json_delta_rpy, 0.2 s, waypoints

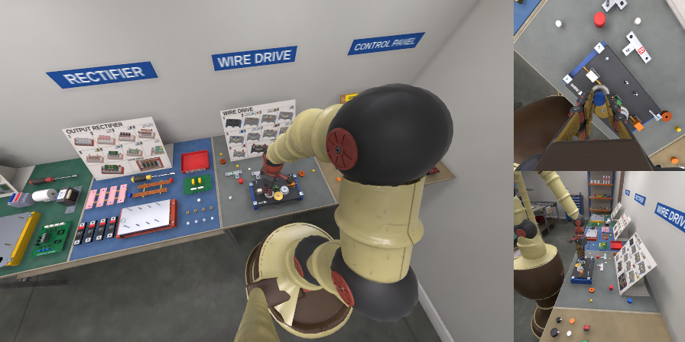R 371 35 964, 0 0 -100, 76 -65 0, 24. Base. Camera 41 177 1730, 50 -12 -86, -23 -97 0

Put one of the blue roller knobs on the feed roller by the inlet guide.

{"arm": {"position": {"x": -0.6, "y": -0.4, "z": 0.4}, "rotation": {"roll": 0.0, "pitch": -0.1, "yaw": 0.5}, "grip": 0.11}, "base": {"forward": 0.3, "left": -0.4, "turn_left": 0.0}}
